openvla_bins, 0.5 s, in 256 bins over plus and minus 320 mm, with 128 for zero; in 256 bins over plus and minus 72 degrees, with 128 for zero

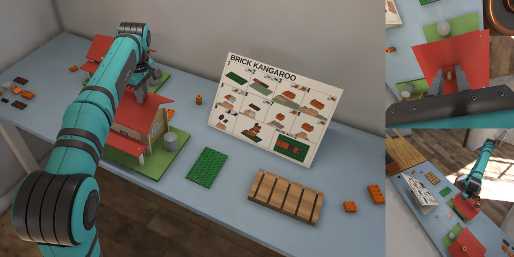R -168 -109 1109, 1 68 73, -47 65 -60, 25. Base. Camera 977, 0 -68 -74

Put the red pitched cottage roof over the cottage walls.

128 130 130 128 128 128 0 128 128 128
